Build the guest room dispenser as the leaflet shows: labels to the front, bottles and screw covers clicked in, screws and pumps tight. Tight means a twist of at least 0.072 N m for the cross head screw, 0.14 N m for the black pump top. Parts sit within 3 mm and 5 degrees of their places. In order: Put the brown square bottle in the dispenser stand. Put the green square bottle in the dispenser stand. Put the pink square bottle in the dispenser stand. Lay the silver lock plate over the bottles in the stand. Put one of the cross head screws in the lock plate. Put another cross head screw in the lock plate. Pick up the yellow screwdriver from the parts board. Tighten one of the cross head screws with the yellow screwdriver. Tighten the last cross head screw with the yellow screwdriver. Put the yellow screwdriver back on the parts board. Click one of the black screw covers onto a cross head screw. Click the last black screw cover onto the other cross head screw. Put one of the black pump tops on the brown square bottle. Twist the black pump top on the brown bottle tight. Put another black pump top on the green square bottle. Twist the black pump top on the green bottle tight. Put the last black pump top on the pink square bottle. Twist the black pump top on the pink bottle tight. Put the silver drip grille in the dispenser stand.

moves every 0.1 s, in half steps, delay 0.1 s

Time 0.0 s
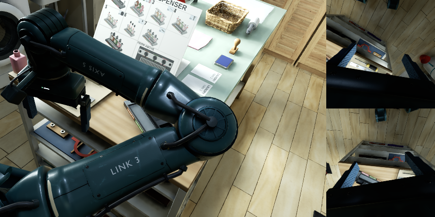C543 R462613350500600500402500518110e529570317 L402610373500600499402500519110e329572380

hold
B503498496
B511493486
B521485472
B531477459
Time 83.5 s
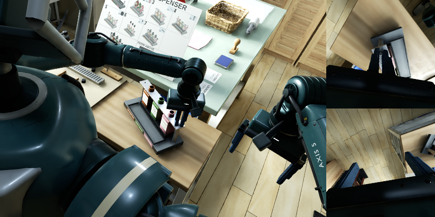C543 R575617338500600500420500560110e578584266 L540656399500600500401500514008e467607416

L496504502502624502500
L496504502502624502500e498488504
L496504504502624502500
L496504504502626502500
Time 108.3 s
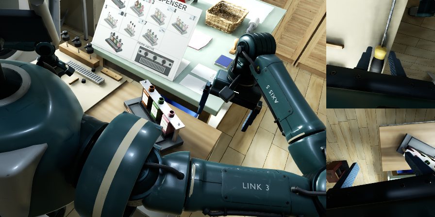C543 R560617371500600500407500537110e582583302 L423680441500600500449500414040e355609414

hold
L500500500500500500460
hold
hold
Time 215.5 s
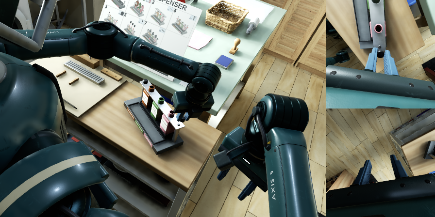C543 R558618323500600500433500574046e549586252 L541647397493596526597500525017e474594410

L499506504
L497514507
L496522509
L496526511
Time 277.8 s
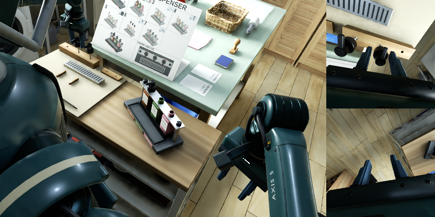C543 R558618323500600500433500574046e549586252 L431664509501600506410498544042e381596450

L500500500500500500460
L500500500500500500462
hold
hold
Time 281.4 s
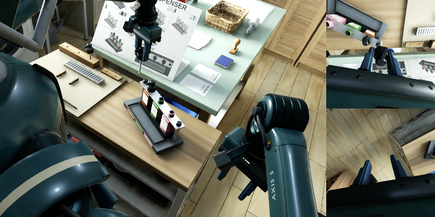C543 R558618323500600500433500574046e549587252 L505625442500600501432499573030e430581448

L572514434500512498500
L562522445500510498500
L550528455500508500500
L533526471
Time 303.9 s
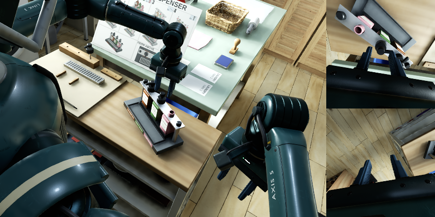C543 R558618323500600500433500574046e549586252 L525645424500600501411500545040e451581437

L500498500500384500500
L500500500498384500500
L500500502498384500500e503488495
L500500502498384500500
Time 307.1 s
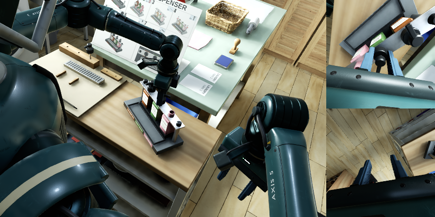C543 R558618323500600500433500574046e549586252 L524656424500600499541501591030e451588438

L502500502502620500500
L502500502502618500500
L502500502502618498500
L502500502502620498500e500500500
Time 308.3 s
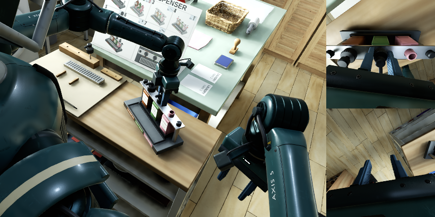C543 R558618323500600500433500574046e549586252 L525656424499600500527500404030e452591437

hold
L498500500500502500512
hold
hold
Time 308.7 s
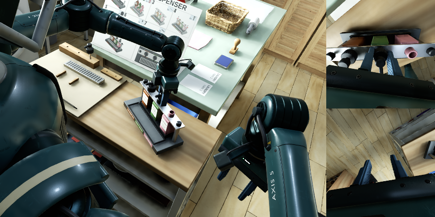C543 R558618323500600500433500574046e549586252 L525656424500600500526500404033e452591438

hold
hold
hold
L500494500
L500484500
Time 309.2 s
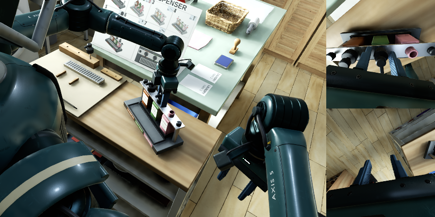C543 R558618323500600500433500574046e549586252 L525656424500600500526500403042e452591438

L500466500
L498450500
L495444503500494500500e496464501
L490446510500484500510e491464504
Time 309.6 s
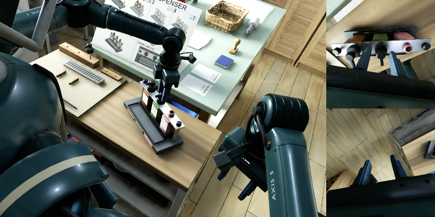C543 R558618323500600500433500574046e549587252 L525646424500600500527500404042e451586438

L478460521500468502500
L466476533498450502500
L452494544498432500500
L444500554498418500500
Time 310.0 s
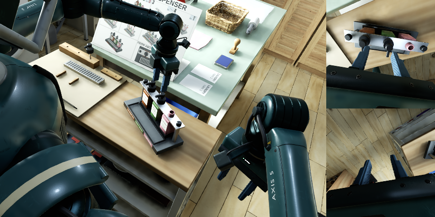C543 R558618323500600500433500574046e549587252 L519641429499600500551500414052e447583440

L440504557498412500500e437498533
L440506557498410500500e437494529
L440508557498412500500e436494525
L442508557498412500500
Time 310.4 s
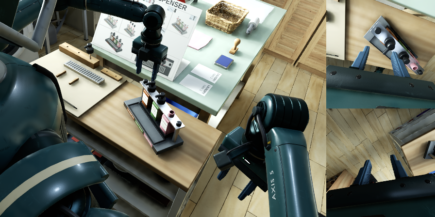C543 R558618323500600500433500574046e549586252 L507641441500600499592499461052e434582447

L441508559498410500500
L440508557498412500500
L440510557498412500500
L442510557498410500500e443502510
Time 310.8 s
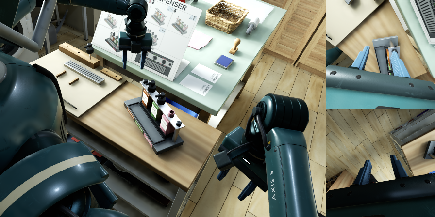C543 R558618323500600500433500574046e549586252 L494643453501600498597499523052e420583451

L441510559498410500500e440496506
L442508557498412498500
L441508559500412498500
L441510559500410500500
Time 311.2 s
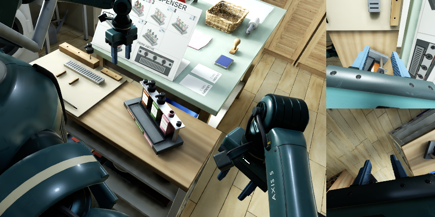C543 R558618323500600500433500574046e549586252 L480645466504600499557499582052e405584453

L441510559498410500500
L441510559498412498500e454502497
L441508559500412498500e458498496
L441508559500412500500
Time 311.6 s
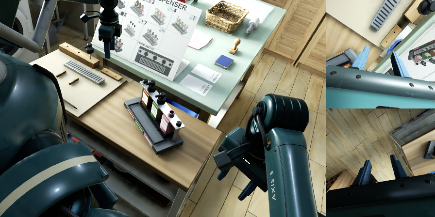C543 R558618323500600500433500574046e549586252 L469647477504600500504499600052e397585453

L441508559500412500500
L441510559500412500500
L440510557500412500500
L442510555502414500500
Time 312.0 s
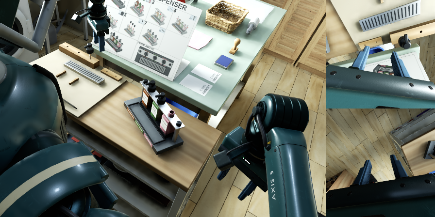C543 R558618323500600500433500574046e549586252 L457649489503600503444499583052e390586452

L451512549502426500500e485502497
L461512539500442500500e491500498
L476510523500464500500e496500499
L486508513500480500500e498498498
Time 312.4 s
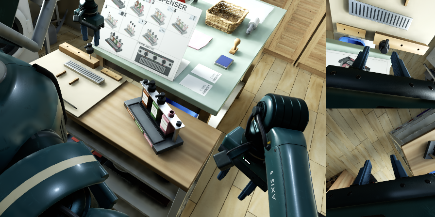C543 R558618323500600500433500574046e549586252 L447652499501600505410499545052e387587451

L495506505e498500498
hold
hold
hold
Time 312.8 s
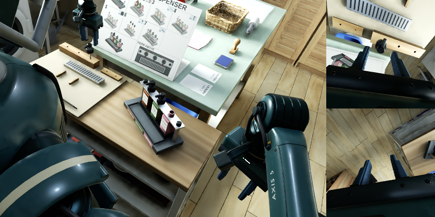C543 R558618323500600500433500574046e549586252 L446652499501600505409499541052e386587451

L500504500
L500510500
L500520502502502500500
L500528502502504500490
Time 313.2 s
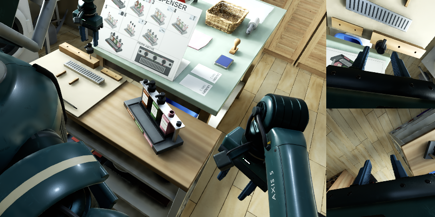C543 R558618323500600500433500574046e549586252 L446654499501600505409499542052e387587451

L498532500
L500532502500502502500
L500530502500502502500
L500526502
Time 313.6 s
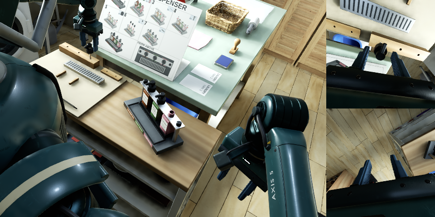C543 R558618323500600500433500574046e549586252 L446660500500600506410498544052e387589451

L498520502
L500512500
hold
hold
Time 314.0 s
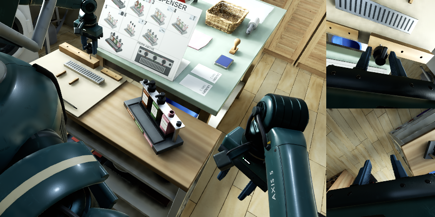C543 R558618323500600500433500574046e549586252 L446664500500600506410498544042e388591452

hold
L500500502500500500460
L500500502500500500460
L500500500500500500463
hold
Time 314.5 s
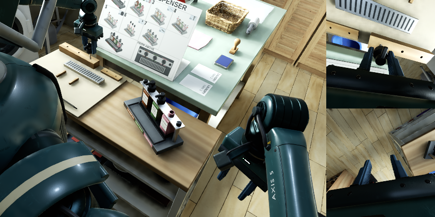C543 R558618323500600500433500574046e549586252 L446664500500600506410497544031e388591452

hold
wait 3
L500494498
L500484498
L500468498
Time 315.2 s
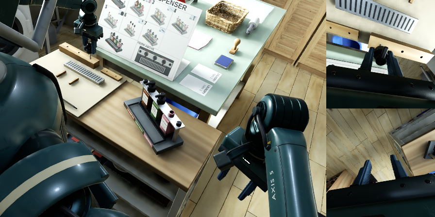C543 R558618323500600500433500574046e549586252 L446664500500600506410497544030e388591452

L499456496
L503446493
L508440488500502500500
L523442473500504500500e500476498
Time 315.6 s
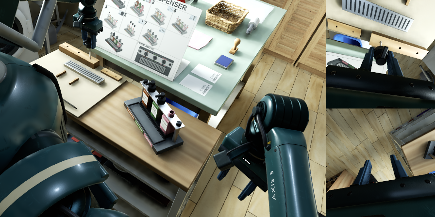C543 R558618323500600500433500574046e549586252 L446655499500600506410498544030e386589451

L540450455498506500500e510474500
L561458437498510500500
L576464421498512500500
L583468414498512500500
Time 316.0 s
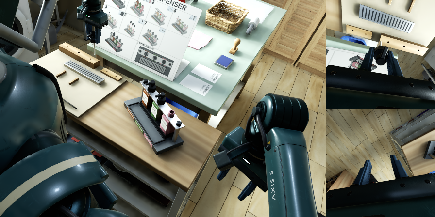C543 R558618323500600500433500574046e549586252 L454644491501600506412498548030e388584451

L584470412498512500500
L586470411498514500500e562476504
L586470411498514500500e566476501
L586468411498514500500e573474497
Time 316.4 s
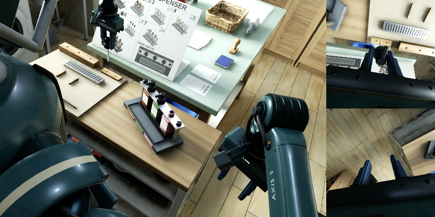C543 R558618323500600500433500574046e549586252 L472638473501600505417498556030e398581452

L584470412496512501500e574478493
L584468412496512501500e579476488
L584470412498514500500
L585470415498514498500
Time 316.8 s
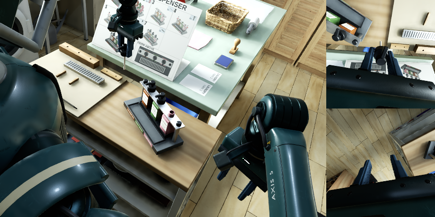C543 R558618323500600500433500574046e549586252 L492631452500600503423498564030e419574450

L581474416498512500500
L577480419498512500500e583482467
L577486419498512500500
L578492421500512498500
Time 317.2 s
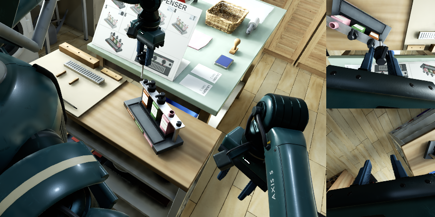C543 R558618323500600500433500574046e549586252 L507626437500600502429499570030e432572446

L576500421500512498500
L573508426498512500500
L569516429498510500500e573510448
L561524437500508500500e563510450
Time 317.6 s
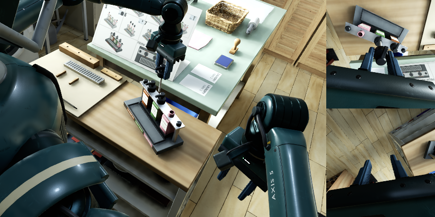C543 R558618323500600500433500574046e549586252 L523626421500600501435499576030e449572436

L549528449500508500500e549512458
L532526469
L519518484
L507510493500502498500
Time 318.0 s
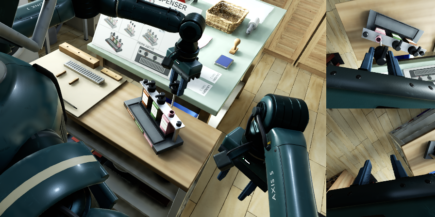C543 R558618323500600500433500574046e549586252 L533631410499600500439499579030e460575427

hold
L500500500
hold
hold
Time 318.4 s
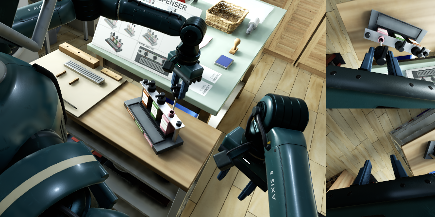C543 R558618323500600500433500574046e549586252 L534632409500600500440500580030e461576427

L500502500500498500500
L498508500500496502500
L498518500498494502500
L498530500
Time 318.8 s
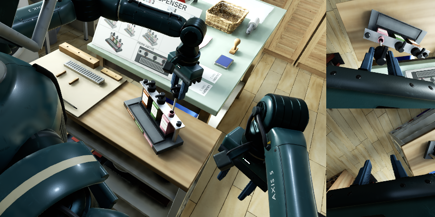C543 R558618323500600500433500574046e549586252 L534633409499600500439499579030e461576427

L498540502
L498544500
L500534500
L500524500
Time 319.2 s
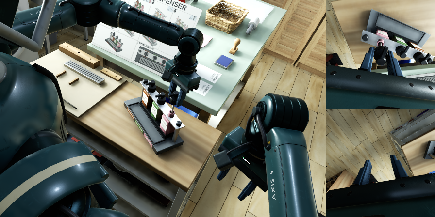C543 R558618323500600500433500574046e549586252 L534641409499600500438500578030e461580428

hold
L500504500
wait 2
L502508500
L500518498
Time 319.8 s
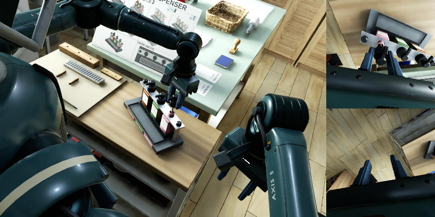C543 R558618323500600500433500574046e549586252 L534643409499600500438500578030e461582428

L500530498500502502500
L500534498
L502530500e505508495
L500520502
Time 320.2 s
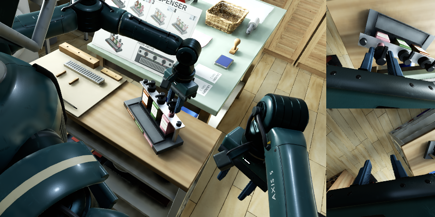C543 R558618323500600500433500574046e549586252 L534649409498600500438499579030e462585428

L500514502
L500514500
L500514500
L500510500
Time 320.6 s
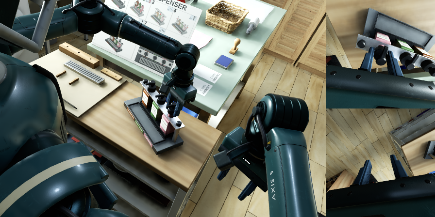C543 R558618323500600500433500574046e549586252 L534652409498600500438499579030e463586427

hold
hold
L500504498500548500500
L500504498500596500500
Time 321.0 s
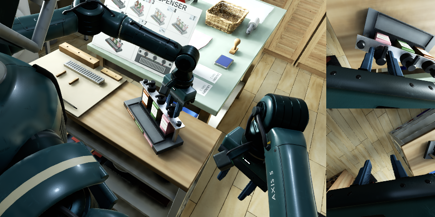C543 R558618323500600500433500574046e549586252 L534653409498600500440499580030e463586427

L500504500500620500500e496506503
L500504500500622500500
L500504500502622500500
L500504500502622500500e498504502
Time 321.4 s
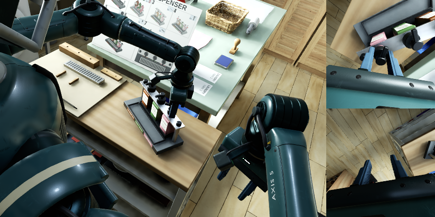C543 R558618323500600500433500574046e549586252 L534653409498600501519499598030e463588427

L500504500502622500500
L500504500502622500500
L500502502502622500500e493502506
L500502502502622498500
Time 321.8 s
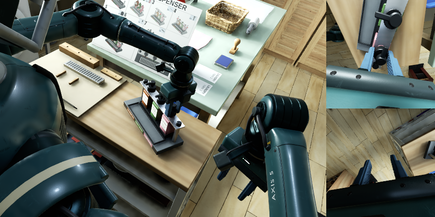C543 R558618323500600500433500574046e549586252 L534654409500600501592500540030e462589428

L500502502502622498500
L500502502502622498500e499504504
L502502502502622498500
L502502502502620498500e498500502
